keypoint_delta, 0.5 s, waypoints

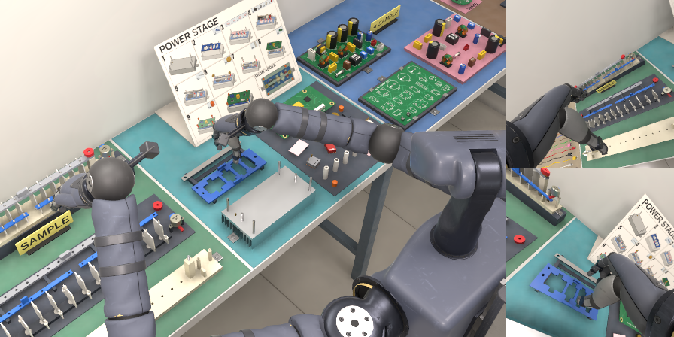R -54 1227 1132, 0 100 0, -69 0 72, 30, tips 16 15 127, 16 77 127, 6 43 72, -10 40 64, -22 40 58. L -287 980 740, 0 100 0, 77 0 -64, 96, tips 15 12 123, 21 -106 124, 4 -106 125, -13 -107 122, -28 -104 102. Base. Camera 1333, 1 75 66, 100 -1 0

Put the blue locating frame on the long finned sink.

R501516501518500480482500519t500482498i500519498m500500503r500500502l500499502 L500500500 B500500500
